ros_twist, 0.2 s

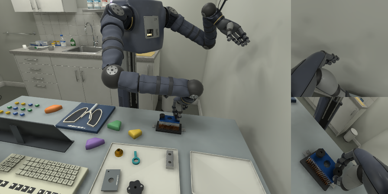R 429 -153 87, 0 0 -100, -75 66 0, 19, tips 15 29 124, 24 64 125, 6 64 125, -10 43 56, -22 42 51. L 531 183 420, 60 -45 -66, -50 -86 13, 96, tips 15 12 123, 21 -106 124, 4 -106 125, -13 -107 122, -28 -104 102. Base. Camera 758 -741 535, -60 65 -46, 73 68 0

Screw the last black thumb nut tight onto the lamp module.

right_twist: {linear: {x: 0.000, y: 0.000, z: -0.008}, angular: {x: 0.00, y: 0.00, z: -1.64}}
right_gripper: {position: 0.004}
right_thumb: {thumb_x: -0.002, thumb_y: 0.010, thumb_z: -0.005}
right_index: {index_x: 0.000, index_y: 0.000, index_z: 0.000}
right_middle: {middle_x: 0.000, middle_y: 0.000, middle_z: 0.000}
right_ring: {ring_x: 0.000, ring_y: 0.000, ring_z: 0.000}
right_little: {little_x: 0.000, little_y: 0.000, little_z: 0.000}
left_twist: {linear: {x: 0.000, y: 0.000, z: 0.000}, angular: {x: 0.00, y: 0.00, z: 0.00}}
left_gripper: {position: 0.096}
left_thumb: {thumb_x: 0.000, thumb_y: 0.000, thumb_z: 0.000}
left_index: {index_x: 0.000, index_y: 0.000, index_z: 0.000}
left_middle: {middle_x: 0.000, middle_y: 0.000, middle_z: 0.000}
left_ring: {ring_x: 0.000, ring_y: 0.000, ring_z: 0.000}
left_little: {little_x: 0.000, little_y: 0.000, little_z: 0.000}
cmd_vel: {linear: {x: 0.000, y: 0.000}, angular: {z: 0.00}}
